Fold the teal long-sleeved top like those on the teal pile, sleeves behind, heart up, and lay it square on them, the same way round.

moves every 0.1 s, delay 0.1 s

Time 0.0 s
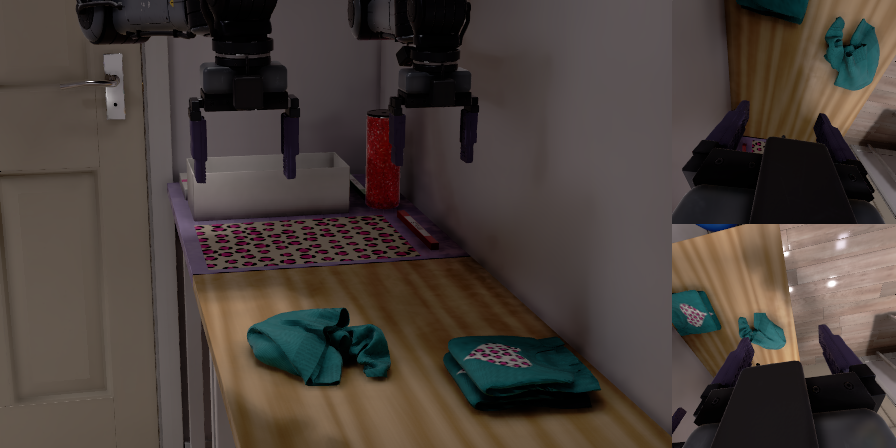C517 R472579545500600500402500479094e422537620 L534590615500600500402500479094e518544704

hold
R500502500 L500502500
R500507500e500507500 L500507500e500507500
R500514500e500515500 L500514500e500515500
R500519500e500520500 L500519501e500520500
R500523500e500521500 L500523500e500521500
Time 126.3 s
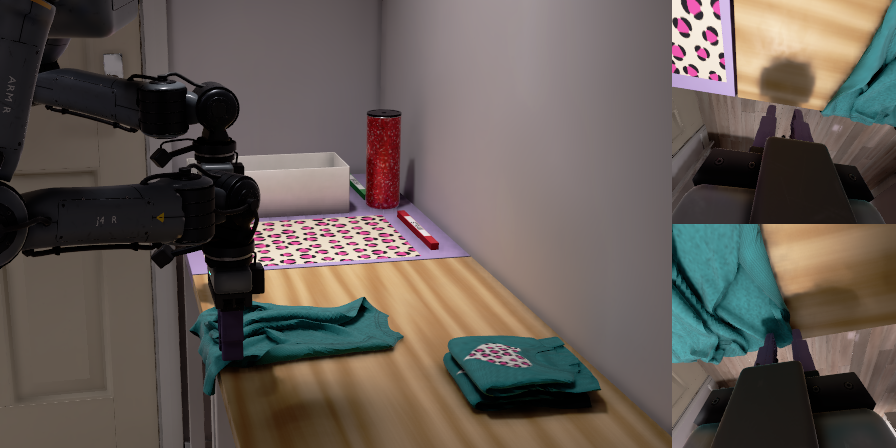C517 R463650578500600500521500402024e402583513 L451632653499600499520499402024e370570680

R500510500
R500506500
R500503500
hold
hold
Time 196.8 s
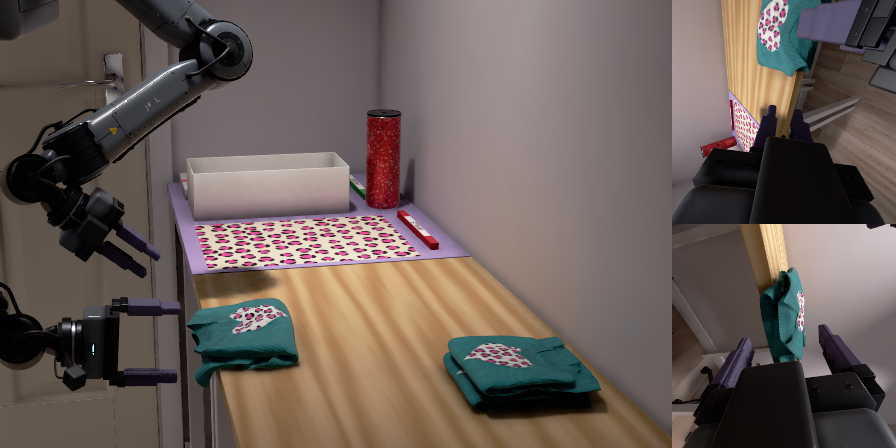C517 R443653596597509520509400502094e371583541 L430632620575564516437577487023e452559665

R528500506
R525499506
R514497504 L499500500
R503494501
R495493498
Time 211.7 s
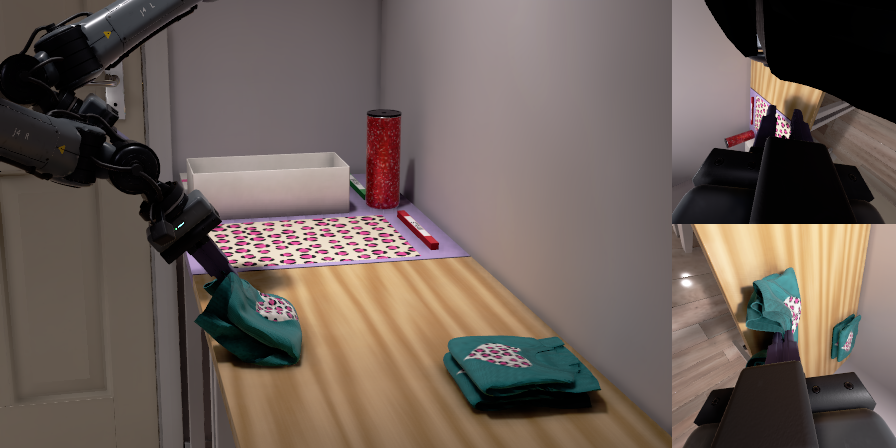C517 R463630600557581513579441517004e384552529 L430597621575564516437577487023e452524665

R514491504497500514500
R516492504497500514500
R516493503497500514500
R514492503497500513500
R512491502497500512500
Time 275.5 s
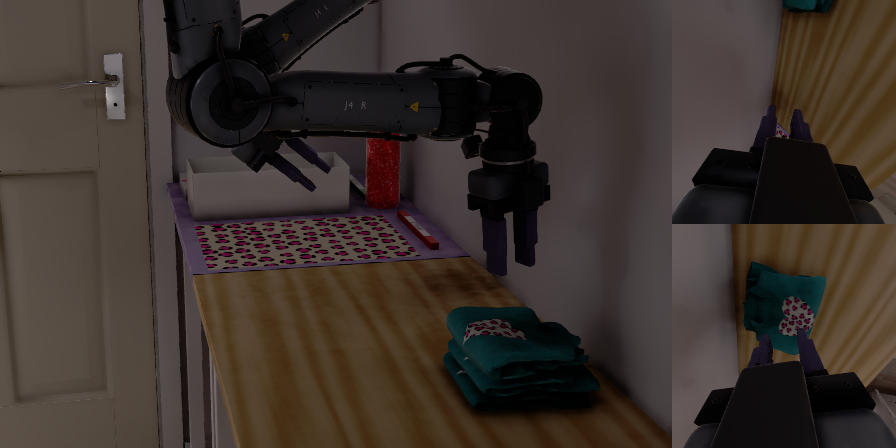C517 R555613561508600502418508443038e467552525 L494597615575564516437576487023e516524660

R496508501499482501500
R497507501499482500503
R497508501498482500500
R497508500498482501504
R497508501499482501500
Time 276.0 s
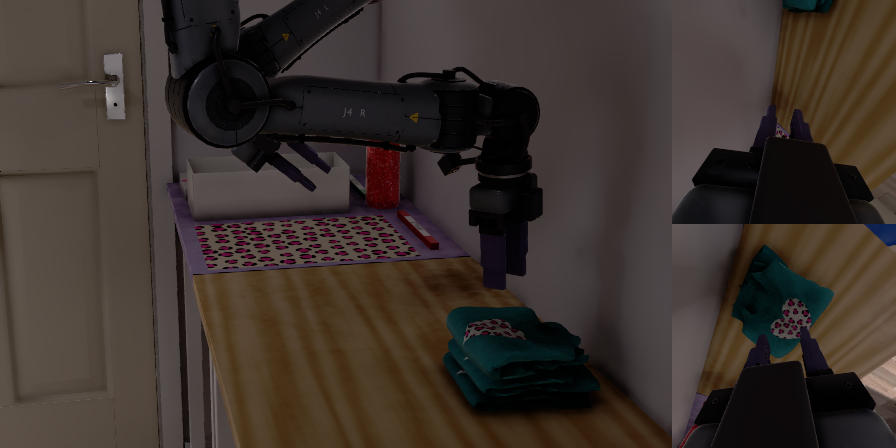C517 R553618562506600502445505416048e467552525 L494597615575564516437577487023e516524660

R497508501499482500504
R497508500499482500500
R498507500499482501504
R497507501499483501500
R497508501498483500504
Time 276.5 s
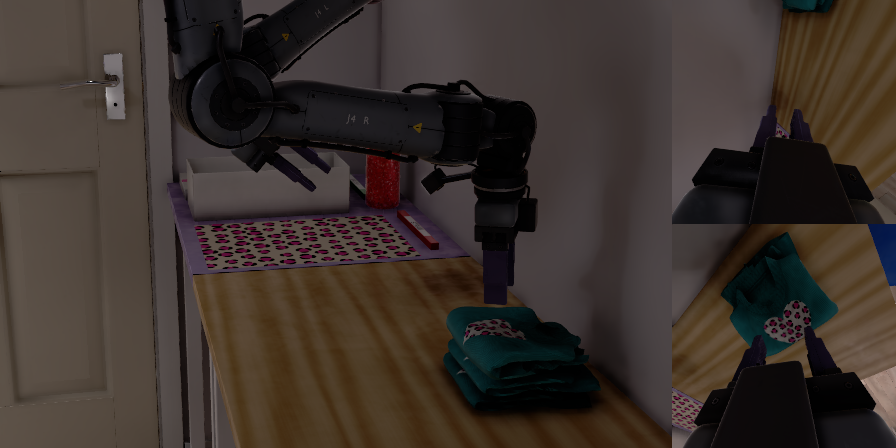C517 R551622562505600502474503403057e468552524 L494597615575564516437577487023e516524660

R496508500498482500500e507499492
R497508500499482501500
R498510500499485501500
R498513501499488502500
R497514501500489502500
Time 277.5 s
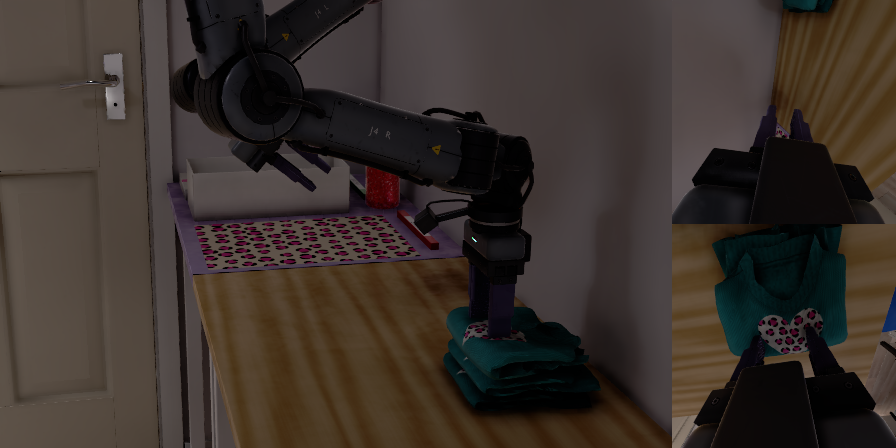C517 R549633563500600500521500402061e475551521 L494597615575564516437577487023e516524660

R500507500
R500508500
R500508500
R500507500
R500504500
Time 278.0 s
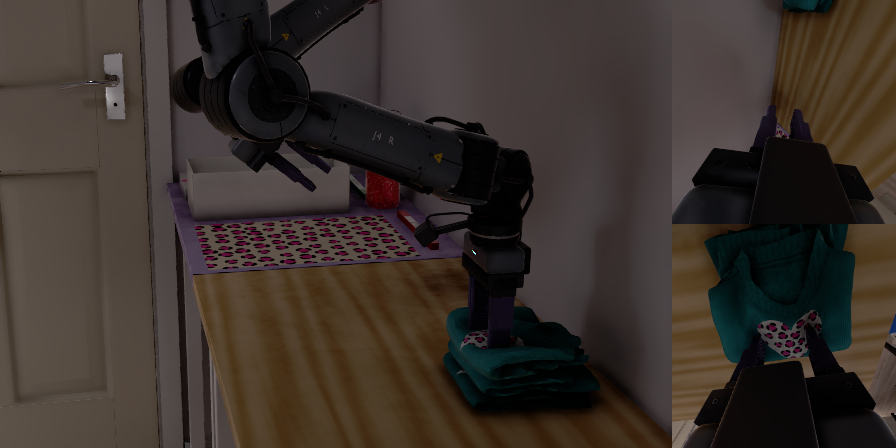C517 R549637563500600500521500402061e477550521 L494597615575564516437577487023e516524660

hold
hold
R500502500
R500503500
R500504500
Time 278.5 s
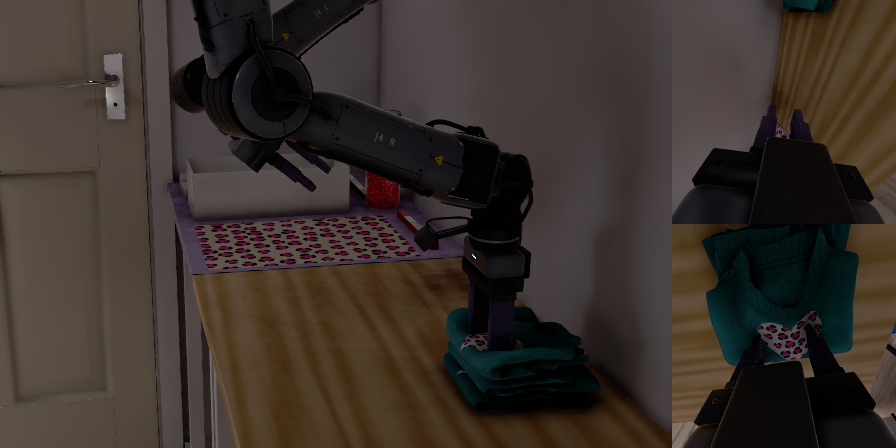C517 R549639563500600500521500402061e477550521 L494597615575564516437577487023e516524660

R500504500
hold
hold
hold
R499496500
R499489500
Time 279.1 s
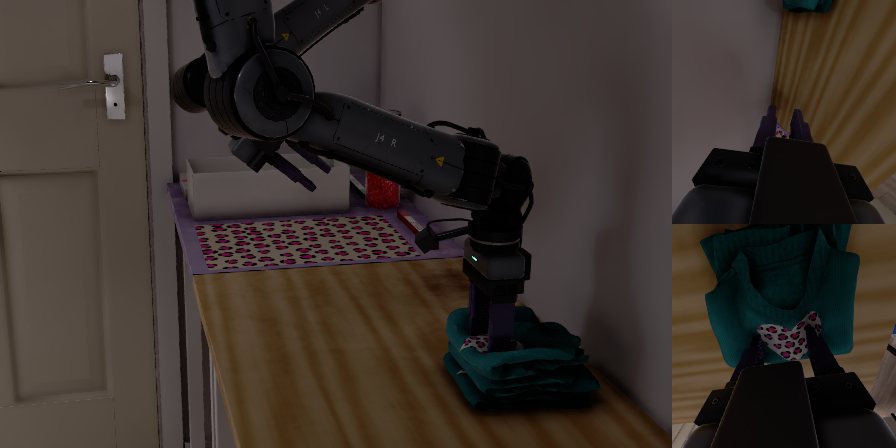C517 R549639563500600500521500402061e478550521 L494597615575564516437577487023e516524660

R500486500
R501485501
R502482503
R505479505
R507477507
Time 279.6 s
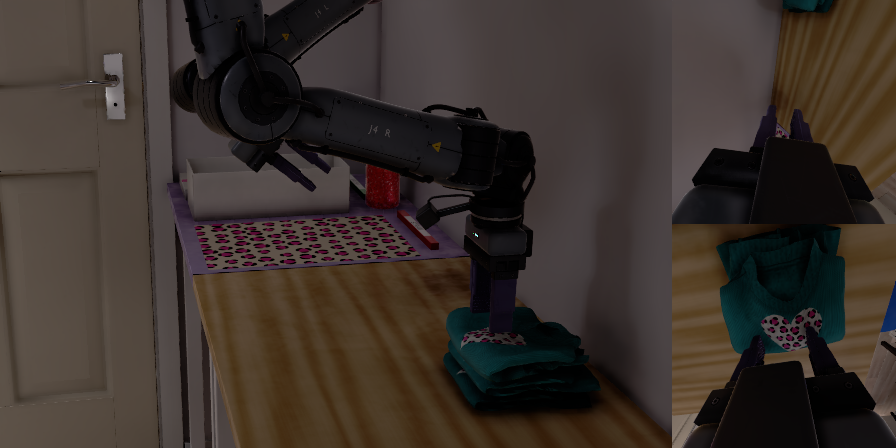C517 R549630564500600500521500402061e475551522 L494597615575564516437576487023e516524660

R507479507
R504487504
hold
hold
hold
R506505501500500500510
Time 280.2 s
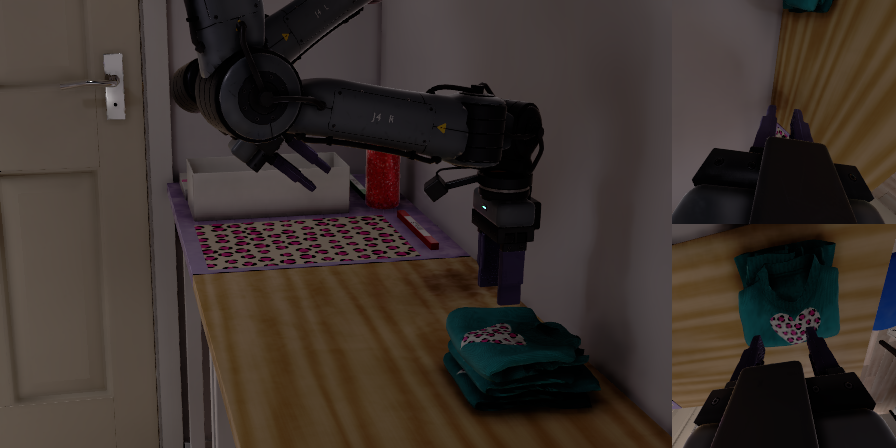C517 R552623566500600500521500402061e475551524 L494597615575564516437577487023e516524660

R513510502500500500521
R516511503
R515511503500500499532
R514511503
R514511502500500500500
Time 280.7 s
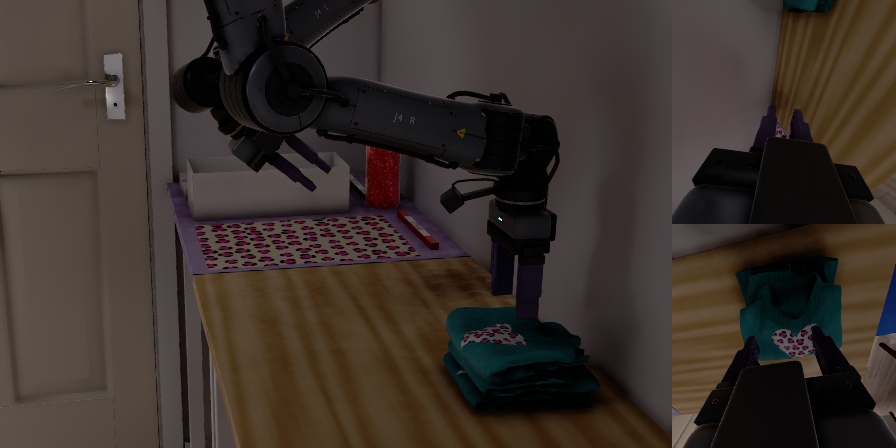C517 R558628567500600500521500402083e482549526 L494597615575564516437577487023e516524660

R509510502
R502511501
R499511499
R500511499
R501511500
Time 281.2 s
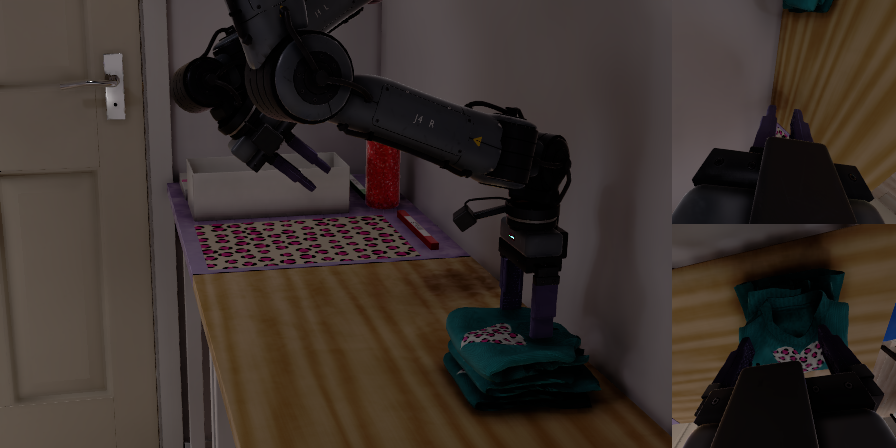C517 R561634567500600500521500402093e488546527 L493597615575564516437576487023e516524660

R500510501
R500507500
R500505500
R500504500
R499504500
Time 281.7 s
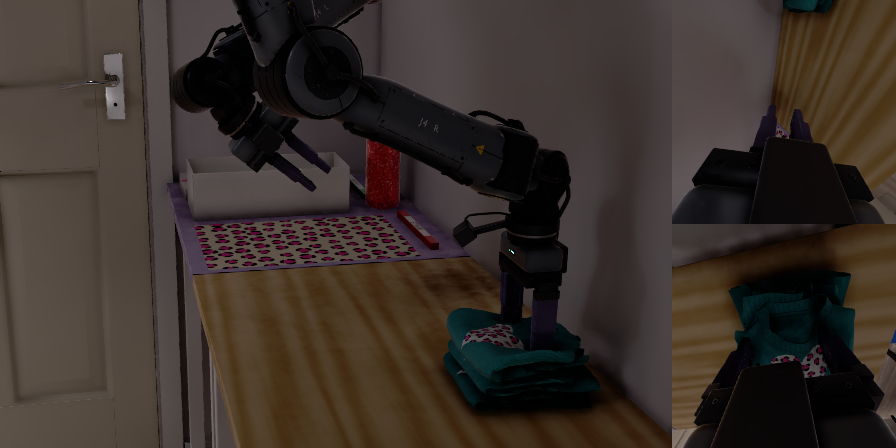C517 R562638567500600500521500402093e491546528 L494597615575564516437577487023e516524660

hold
hold
R500501500
hold
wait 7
R499492500
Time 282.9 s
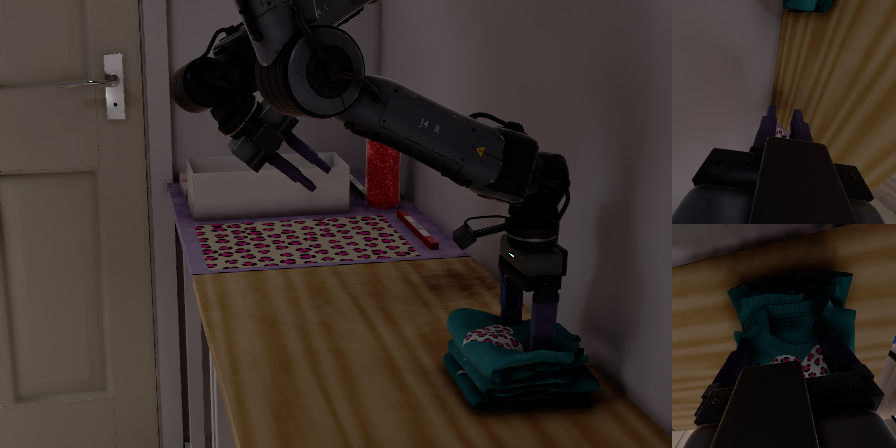C517 R562639567500600500521500402093e491545528 L494597615575564516437577487023e516524660

R498484500
R497482499
R497482499
R491489498
R485496498
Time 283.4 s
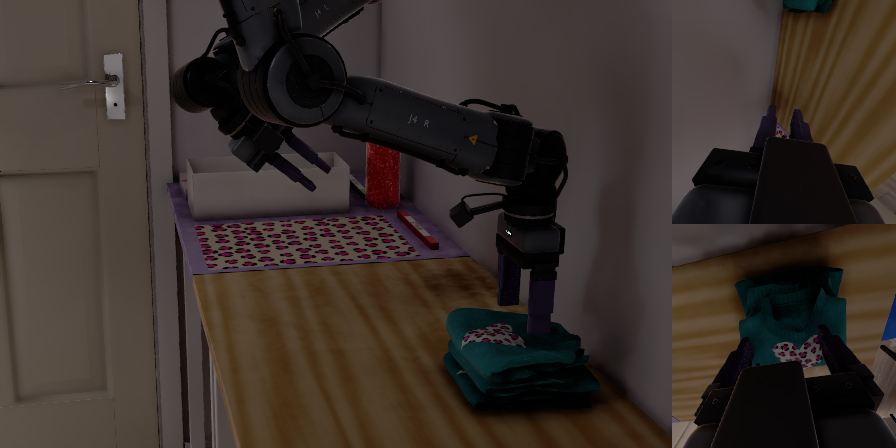C517 R560631567500600500521500402093e486547526 L494597615575564516437577487023e516524660

R481500498
R481500498
R481499497
R482499498
R489500499
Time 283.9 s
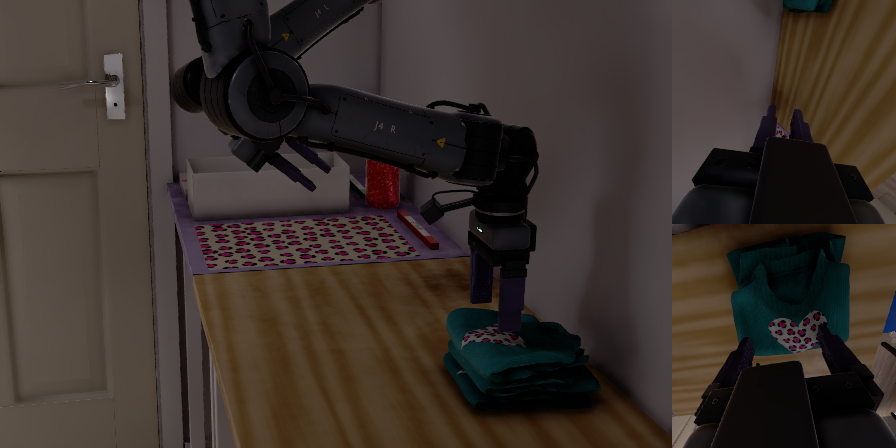C517 R550630566500600500521500402093e476550523 L494597615575564516437576487023e516524660

hold
hold
hold
R499505501
R499509501
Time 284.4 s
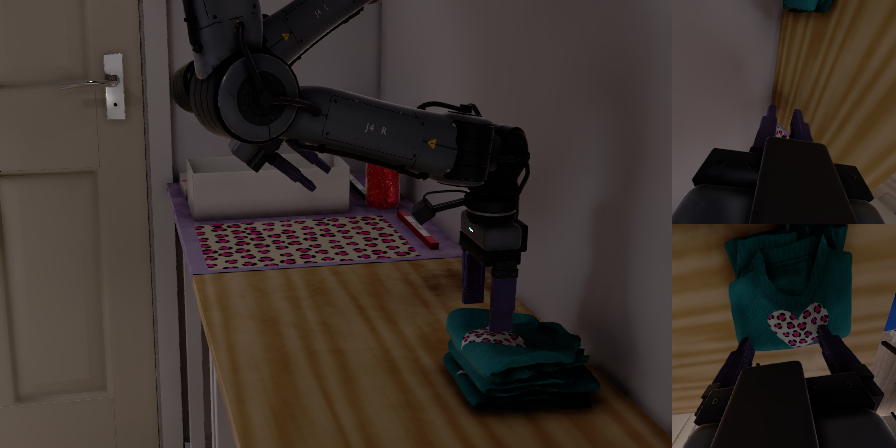C517 R548631566500600500521500402093e474551522 L494597615575564516437577487023e516524660

R499511501
R498511501
R498511501
R498510501
R499508501
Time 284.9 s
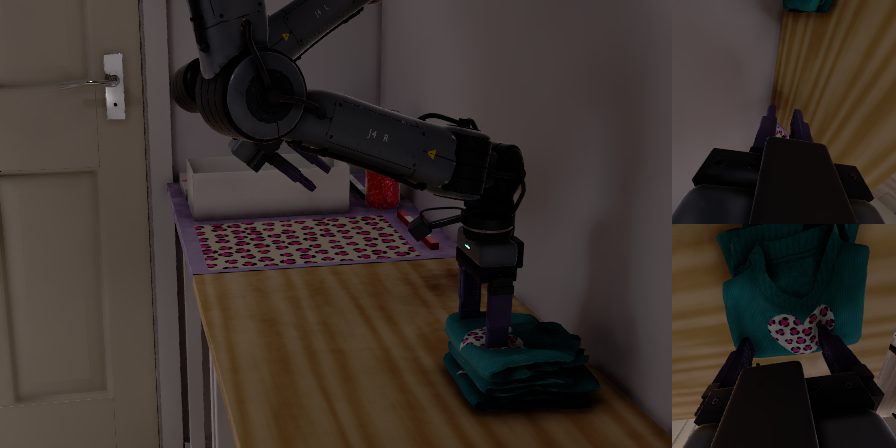C517 R547637566500600500521500402093e475550522 L494597615575564516437577487023e516524660

R499506500
R500505500
R500505500
hold
hold
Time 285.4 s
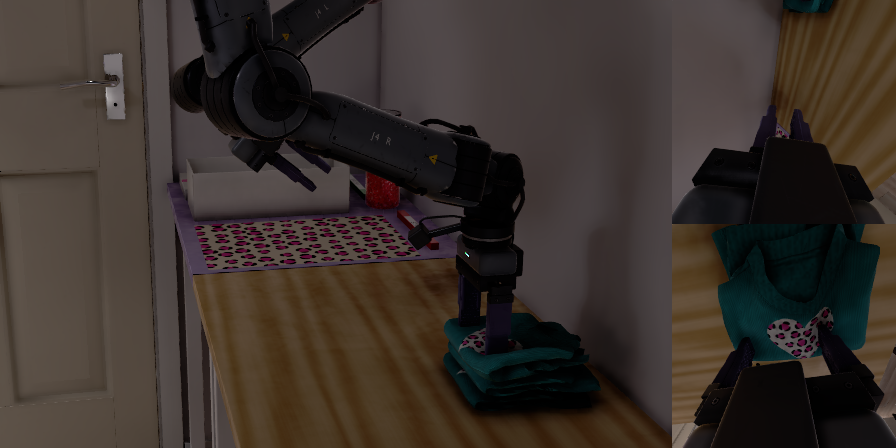C517 R547639567500600500521500402093e477550522 L494597615575564516437577487023e516524660

R499502500
hold
R499501500
R499495500
R499487500
R499482500
R500480500
R497480498500500499500
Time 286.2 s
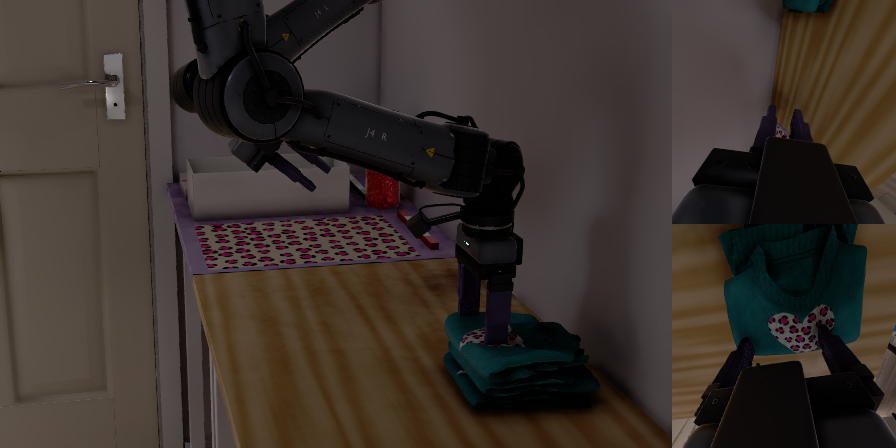C517 R547634566500600500521500402093e474551522 L494597615575564516437576487023e516524660

R494479495501500498500
R492479493501500497500
R493479493500500497500
R494479494500500497500
R494480495501500497500
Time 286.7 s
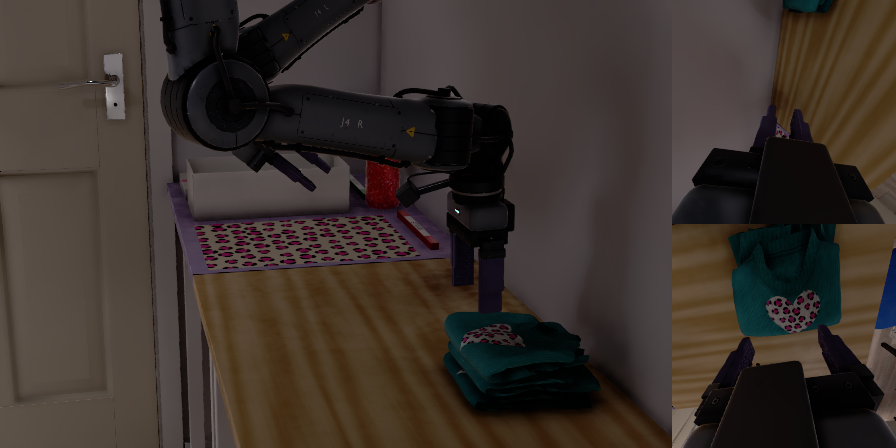C517 R544622564504600501521500402093e466552519 L494597615575564516437576487023e516524660

R495488496
R498496498
hold
hold
R487498497500500498500 L500500500500500500508
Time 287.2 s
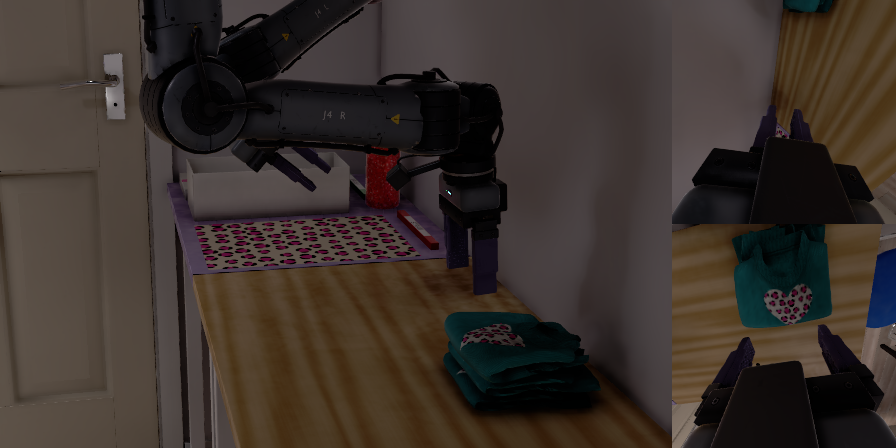C517 R542617562507600502521500402093e461552518 L494597615575564516437577487023e516524660

R474496494501500496500 L500500500500500500515
R467496491501500495500
R470495492501500494500 L499500500500500500523
R470494492501500494500e484490459
R470495492502500495500e489487457 L500500500500500500513
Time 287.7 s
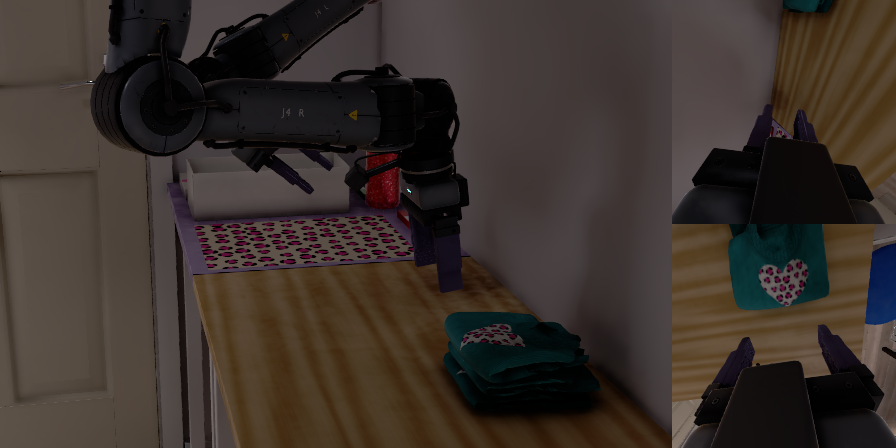C517 R530614559515599503521499402093e450550505 L493597615575564516437576487040e516524660

R470495492502500495500e495484455
R470495493501500495500 L501500500500500500507
R469495493501499495500
R472495492501499495500
R482497494501500497500
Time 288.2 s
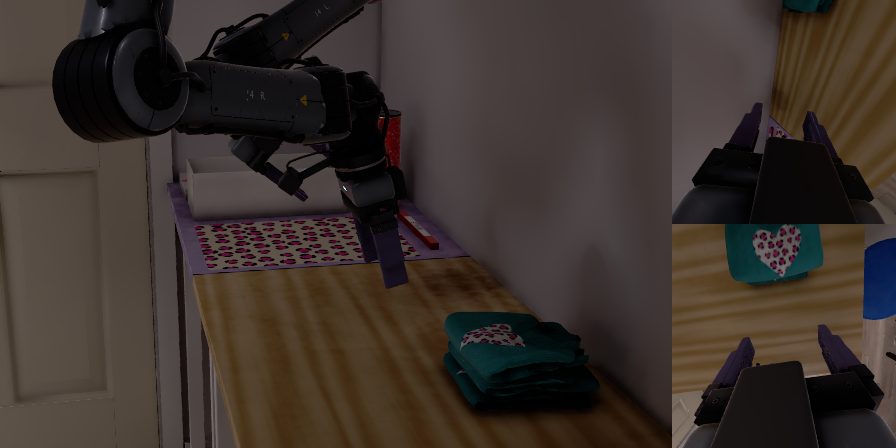C517 R513611556525597505521500402093e451540478 L494597615575565516437576487060e516524660

hold
hold
hold
hold
hold
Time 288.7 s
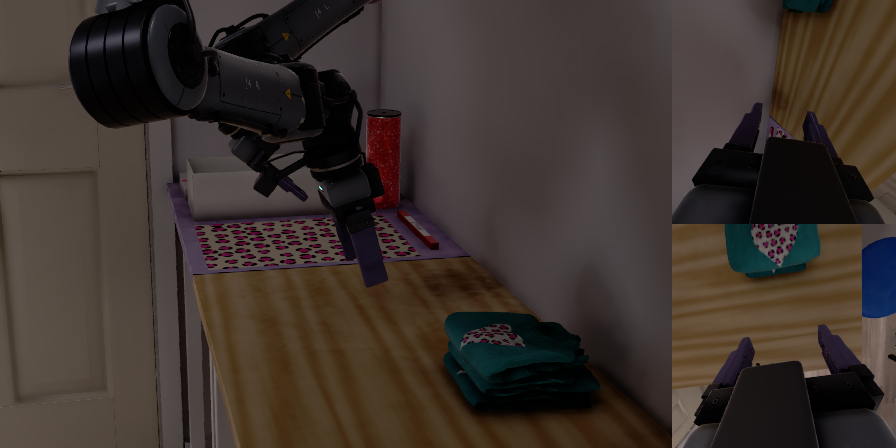C517 R508611554527596506521500402093e455536471 L494597615575564516437576487060e516524660

hold
hold
hold
hold
hold
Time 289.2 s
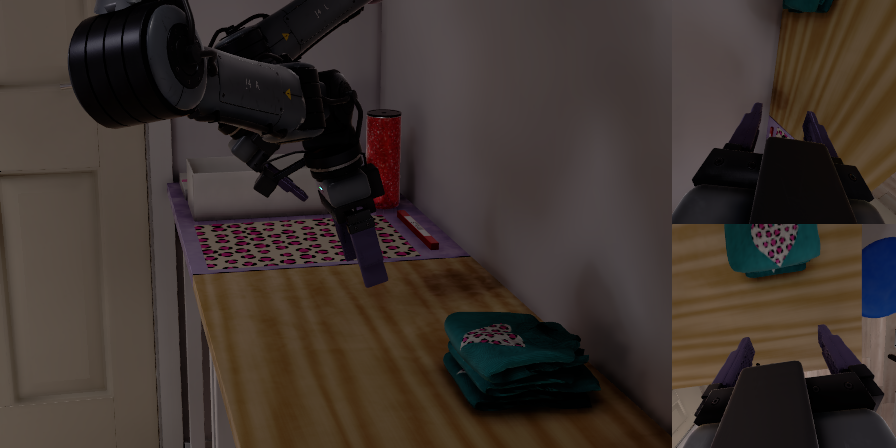C517 R508611554527596506521500402093e455536471 L494597615575564516437576487060e516524660

hold
hold
hold
hold
hold
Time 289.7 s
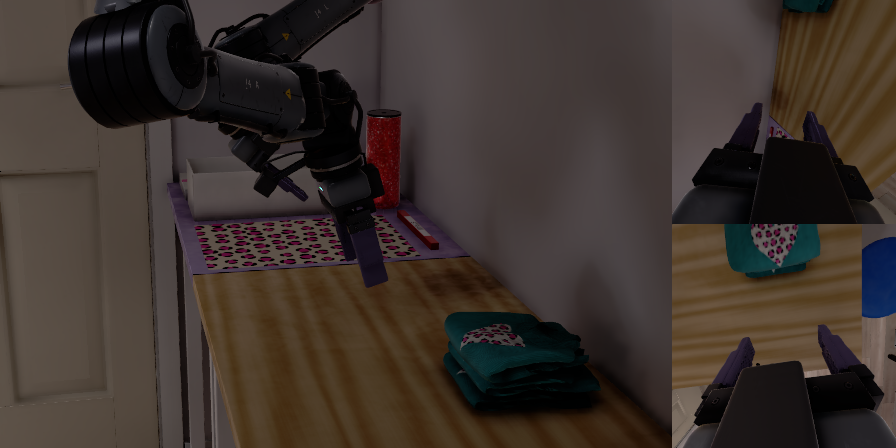C517 R508611554527596506521500402093e455536471 L494597615575564516437576487060e516524660

done
